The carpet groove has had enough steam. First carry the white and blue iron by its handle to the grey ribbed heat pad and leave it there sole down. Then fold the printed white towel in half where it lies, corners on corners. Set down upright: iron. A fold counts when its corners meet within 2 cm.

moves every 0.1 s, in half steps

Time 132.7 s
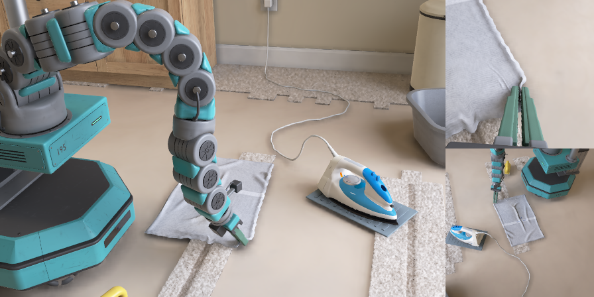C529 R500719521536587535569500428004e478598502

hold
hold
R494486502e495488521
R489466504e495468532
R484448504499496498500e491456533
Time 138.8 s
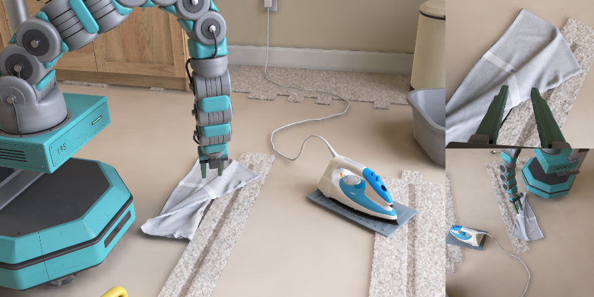C529 R481701581493586551599500513037e483579547

R584498566503536497500
R586498565503536497500
R583498564502536499500
R581500565502536499500
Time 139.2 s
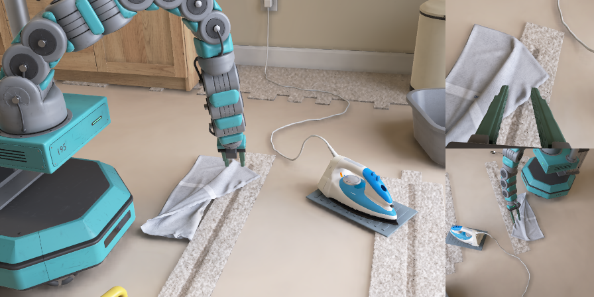C529 R499701595507585552599500487037e485581555

R580506563504536499500
R569522555504534499500
R556534545501530497500
R541542529501520497500
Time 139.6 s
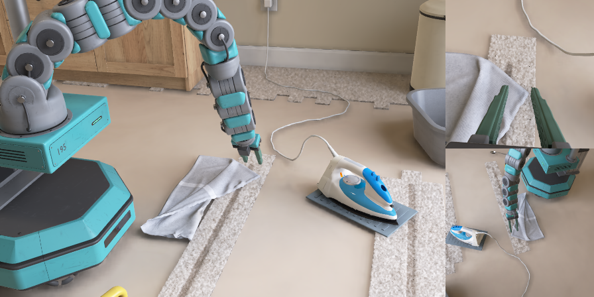C529 R513707606518584550594501465037e487587563

R520548514501510497500
R510542505
R507530502
R503516501
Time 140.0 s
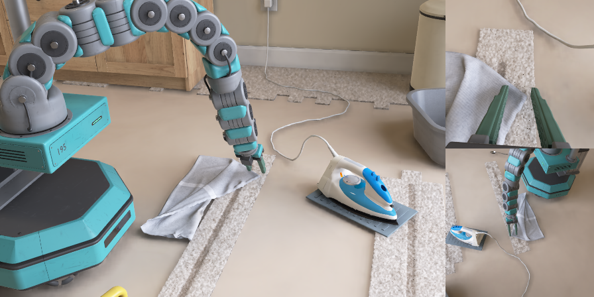C529 R515716607520584550593500462037e488597565

hold
hold
hold
R499504498500500500487
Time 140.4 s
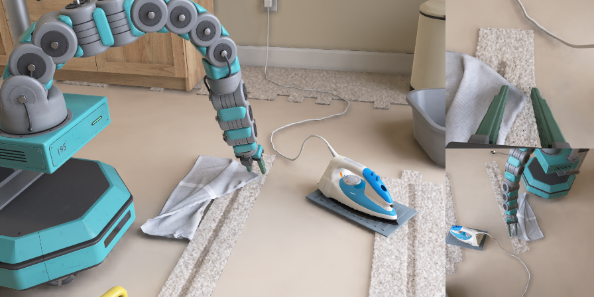C529 R515717608521584550593500462037e488598565

R499510498
R499512498
R500510500
R498506501500500500483
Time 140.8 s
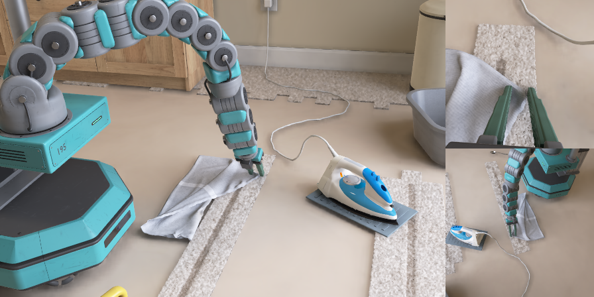C529 R514719607520584550593500462021e489600565

R496502500499500498490
R494502500499500498491
R494502500498500501492
R496502501
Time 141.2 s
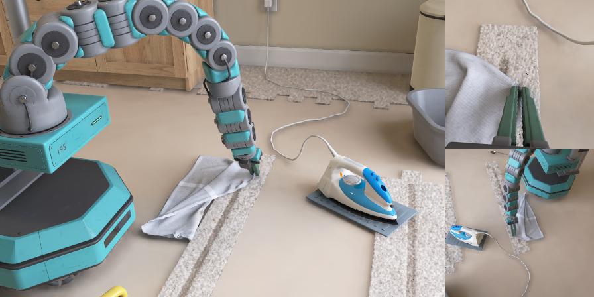C529 R513719608520584550593500462006e488600565

R496502501499500498495
R496502500
hold
hold
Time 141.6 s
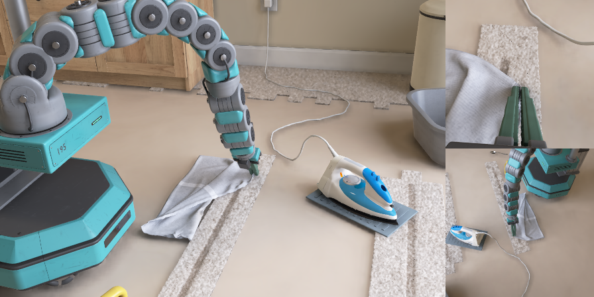C529 R513719608521584550593500462003e488600565

R494486502498500501500
R490466506
R484446515
R476436520
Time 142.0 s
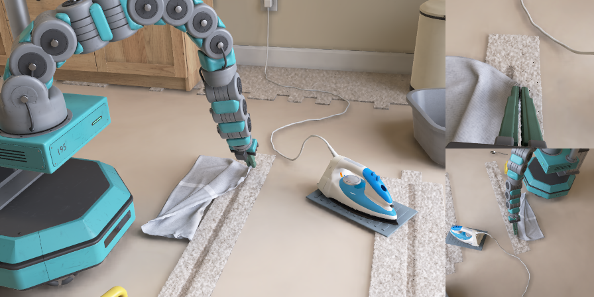C529 R510711610521584550593499462003e486593568

R461432528
R452432538500496500500
R443444546499496503500
R436456551499496503500
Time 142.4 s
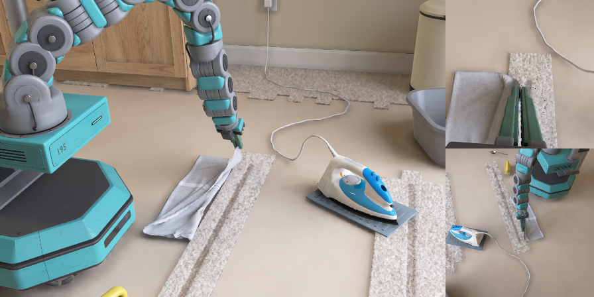C529 R499697619520585549593500463003e478579576

R431472555
R427484556498496501500
R428500558
R431518559
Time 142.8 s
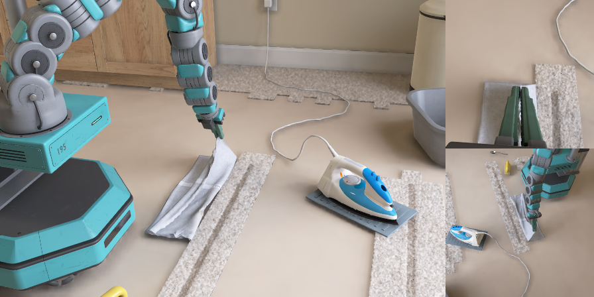C529 R484696632519585549594499465003e466575592

R435536553500496500500
R441546547
R454550537e451556556
R465552526500498500500
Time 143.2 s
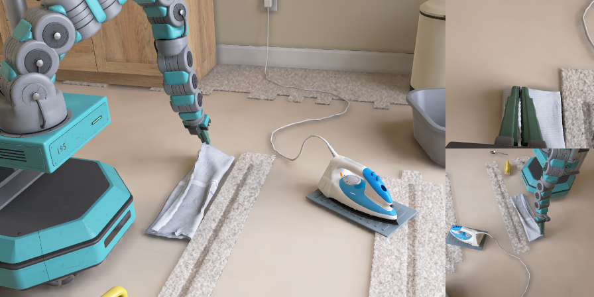C529 R472707641518586548594499467003e454584607

R474552521
R484544515
R490532506
R493522503500500500527
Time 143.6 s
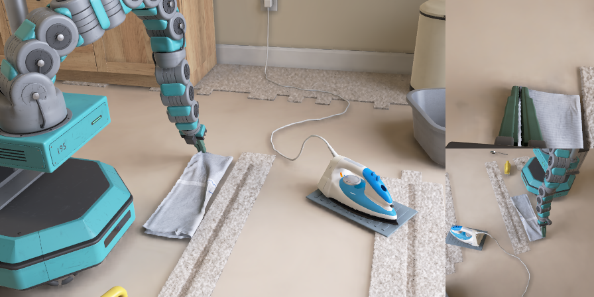C529 R468716644517586548595500467003e452594611

R497510503
R500500504
R500496504
hold
